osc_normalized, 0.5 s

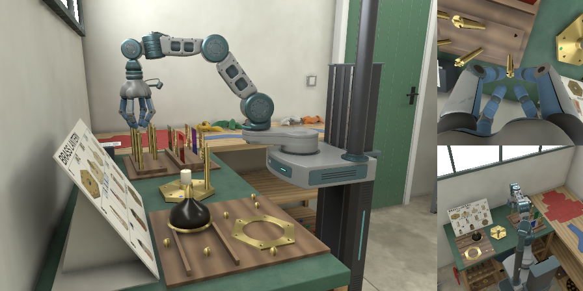R 645 -161 205, 0 0 -100, 44 90 0, 28, tips 0 -24 157, 24 0 158, 0 24 158, -24 0 157. Base. Camera 693 1013 394, -28 -93 -24, -96 30 -1

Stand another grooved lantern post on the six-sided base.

[0.004, 0.007, -0.322, 0.000, 0.000, 0.000, 0.64, 0.000, 0.000, 0.000, 0.000, 0.000, 0.000, 0.000, 0.000, 0.000, 0.000, 0.000, 0.000, 0.000, 0.000, 0.000]
